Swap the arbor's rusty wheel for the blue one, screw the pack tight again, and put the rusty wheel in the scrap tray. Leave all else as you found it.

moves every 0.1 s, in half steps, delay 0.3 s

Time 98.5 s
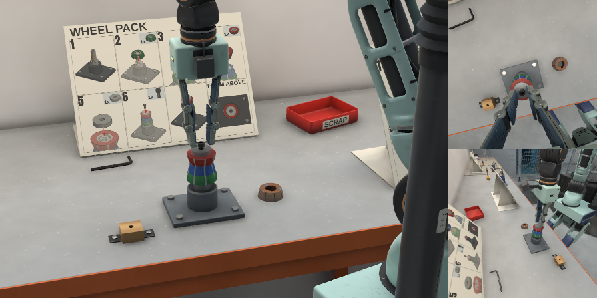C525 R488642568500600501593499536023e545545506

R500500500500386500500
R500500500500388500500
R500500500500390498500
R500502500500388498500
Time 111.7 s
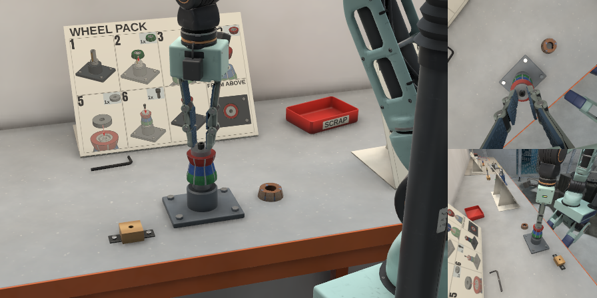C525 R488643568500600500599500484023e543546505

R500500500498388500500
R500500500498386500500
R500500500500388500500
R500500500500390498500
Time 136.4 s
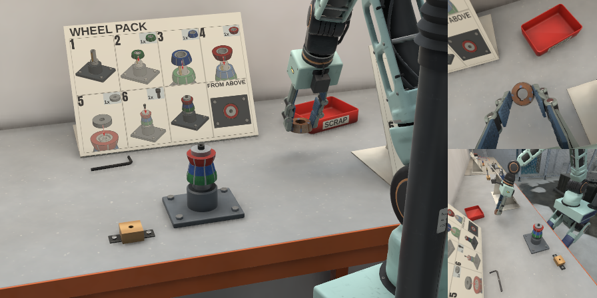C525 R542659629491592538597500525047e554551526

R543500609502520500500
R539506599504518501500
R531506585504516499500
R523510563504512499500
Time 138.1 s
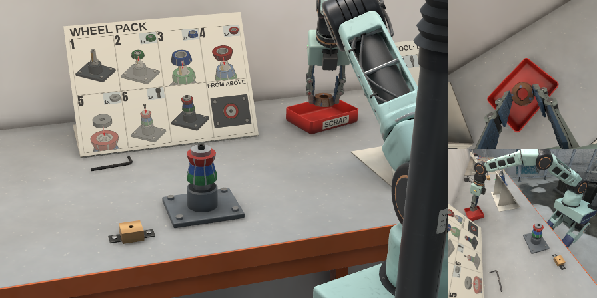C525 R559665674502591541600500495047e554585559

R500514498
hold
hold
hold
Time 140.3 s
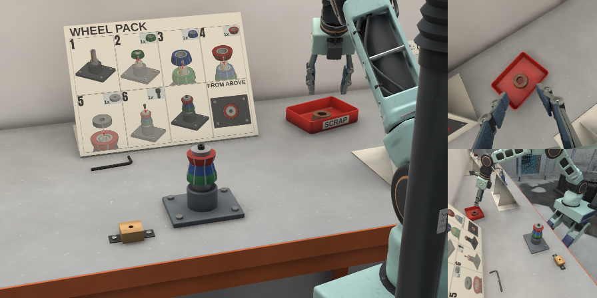C525 R560651661502591541600500495062e553570549

R504478456
R502488476
R501496492
hold
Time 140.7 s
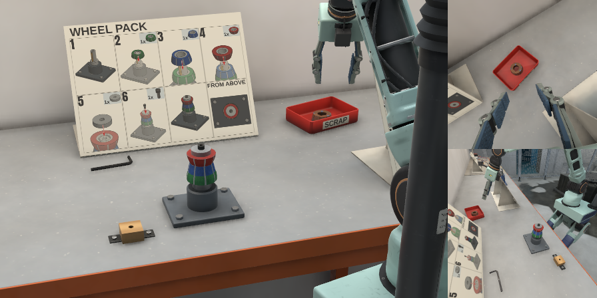C525 R561641647502591542600500495062e553557534

hold
hold
hold
hold
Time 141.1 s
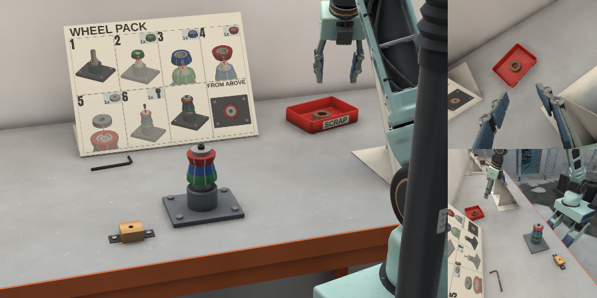C525 R562640645502591541600500495062e553554531

hold
hold
hold
hold
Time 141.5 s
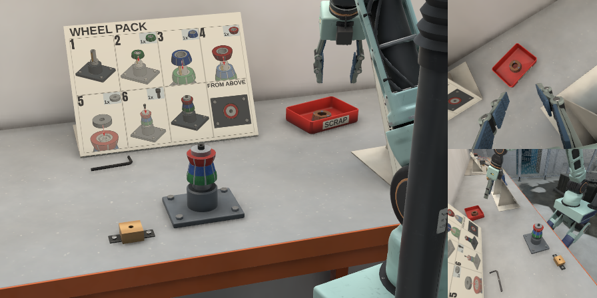C525 R562640645502591541600500495062e553555531

hold
hold
hold
hold
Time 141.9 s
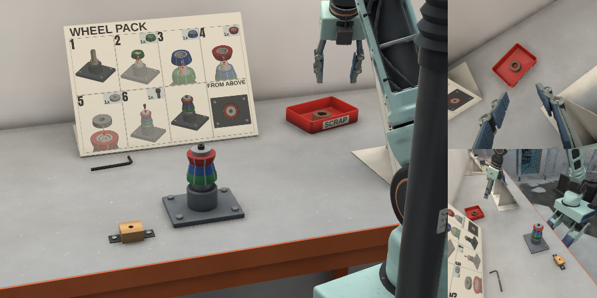C525 R562640645502591541600500495062e553555531

done
